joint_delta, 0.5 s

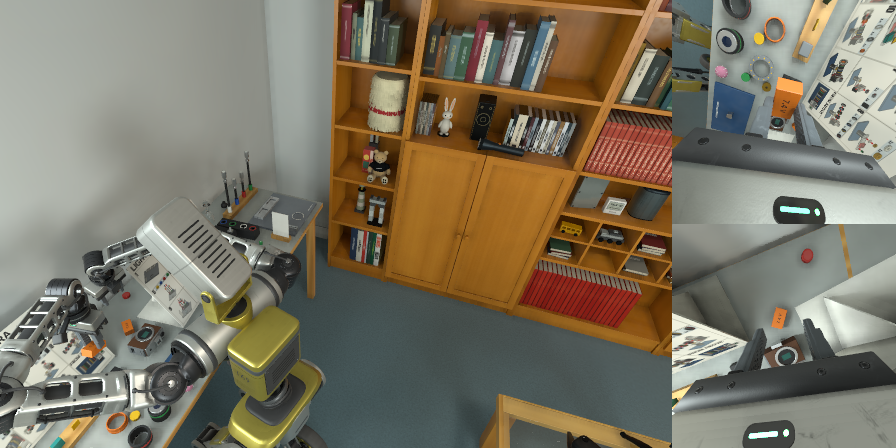R joints 109 -15 -120 50 -70 75 53, 553 71 186, 28 -11 -95, 10 -98 15, 52. L joints 137 55 -120 118 -63 88 -11, 360 230 265, 0 0 -100, 92 39 1, 30. Torso joints 324. Base. Camera -536 436 1227, 41 -67 -62, -84 -55 3

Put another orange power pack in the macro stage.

R361502500513337433858500 L501500501499501501500490 T499 B500500500
